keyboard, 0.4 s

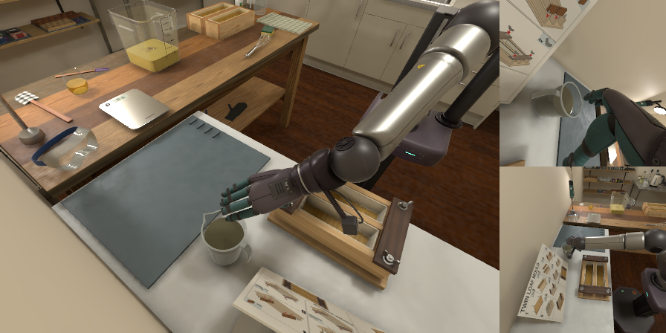R 34 463 281, -29 89 36, -89 -11 -44, 96, tips 15 -18 120, 21 108 123, 4 110 123, -13 111 120, -28 108 100. Base. Camera 625, 4 76 65, 100 -5 0

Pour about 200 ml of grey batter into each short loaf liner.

> a41 f10 s23 i12 q17 j5 thumb 0 4 3 index 0 1 0
